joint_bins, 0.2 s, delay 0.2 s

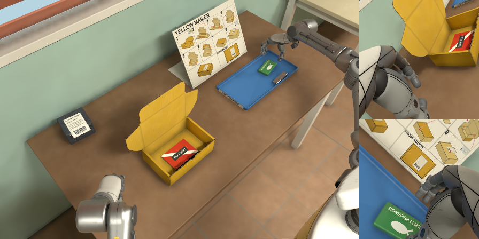R joints 65 79 -67 55 111 -52 -23, 697 -689 875, 0 0 -100, 99 14 0, 69, tips 12 9 134, 25 94 136, 6 93 135, -11 94 131. L joints 40 78 -18 116 96 -65 -4, 607 332 973, 9 -10 -99, -66 73 -14, 10, tips 17 -32 122, 18 -70 124, 7 -47 80, -11 -43 71. Torso joints 587. Base. Camera 187 486 1901, 43 -43 -79, -71 -70 0

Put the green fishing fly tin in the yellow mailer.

119 123 131 125 129 136 125 168 128 128 128 128 128 128 128 128 128 128 128 128 128 128 128 128 128 128 128 24 128 128 128 128 128 128 128 128 128 128 128 128 128 128 128 128
